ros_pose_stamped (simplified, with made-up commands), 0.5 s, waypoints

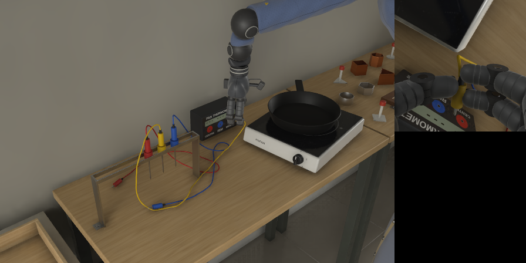R 740 -330 945, -2 1 -100, -31 95 1, 2, tips 0 -14 158, 15 9 160, -15 13 160. Base. Camera 127 800 1727, 48 -69 -54, -83 -56 -1
pose: {position: {x: 0.7401, y: -0.3303, z: 0.9452}, orientation: {x: 0.159, y: -0.987, z: -0.005, w: 0.007}}
gripper: {position: 0.0021}
thumb: {thumb_x: 0.0000, thumb_y: -0.0137, thumb_z: 0.1576}
index: {index_x: 0.0152, index_y: 0.0091, index_z: 0.1596}
middle: {middle_x: -0.0152, middle_y: 0.0128, middle_z: 0.1605}
base: {forward: 0.0000, left: 0.0000, turn_left: 0.000}

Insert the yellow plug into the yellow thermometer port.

pose: {position: {x: 0.7406, y: -0.3697, z: 0.9018}, orientation: {x: -0.110, y: -0.994, z: -0.001, w: 0.006}}
gripper: {position: 0.0000}
thumb: {thumb_x: 0.0000, thumb_y: 0.0044, thumb_z: 0.1459}
index: {index_x: 0.0152, index_y: -0.0072, index_z: 0.1498}
middle: {middle_x: -0.0152, middle_y: -0.0054, middle_z: 0.1495}
base: {forward: 0.0000, left: -0.0002, turn_left: 0.000}
